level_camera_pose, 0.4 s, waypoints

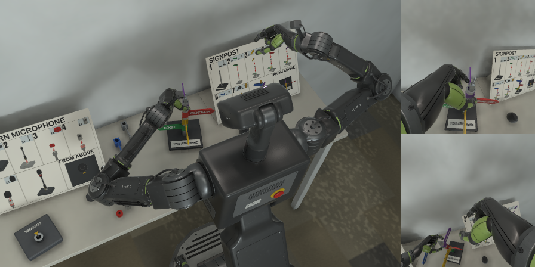R 246 1092 1093, -77 64 -1, -2 0 100, 26, tips 15 18 124, 15 76 126, 6 43 74, -10 40 66, -21 39 60. L 4 1360 1050, 64 70 32, 44 1 -90, 27, tips 15 -18 124, 15 -75 125, 6 -43 72, -10 -40 64, -22 -40 57. Base. Camera 1590, 4 83 56, 100 -5 0
R562773523423564499498500600026t500500500i500500500m500500500r500500500l500500500 L501840513564570532544501410027t500500500i500500500m500500500r500500500l500500500 B500500500

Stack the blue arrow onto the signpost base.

L498839511564570532544501410027m500500502r500500501l500500503
